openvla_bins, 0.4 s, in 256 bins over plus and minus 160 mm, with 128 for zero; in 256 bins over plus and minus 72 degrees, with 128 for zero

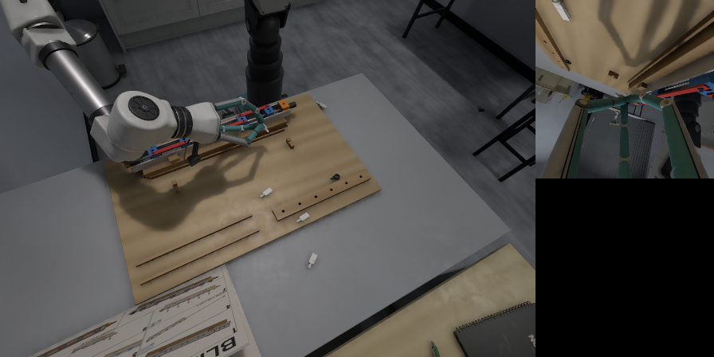R -23 -132 656, 67 -13 73, -48 -83 30, 1, tips 0 -3 198, 8 3 198, -8 3 199. Base. Camera 607, 3 -49 -87

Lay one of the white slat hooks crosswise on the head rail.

133 105 129 169 131 160 0 128 128 128 128 128 128 128 128 128 128 128 128
